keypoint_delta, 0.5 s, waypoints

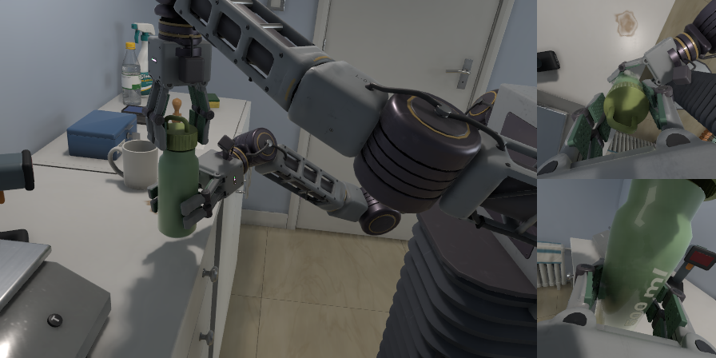R -126 377 667, -56 20 -80, -82 0 58, 66. L -121 250 678, 0 100 0, 81 0 59, 60. Camera 481, 4 42 91, 99 -10 0

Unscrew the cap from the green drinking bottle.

R499499500491501508512501492 L508479502483501492498498511
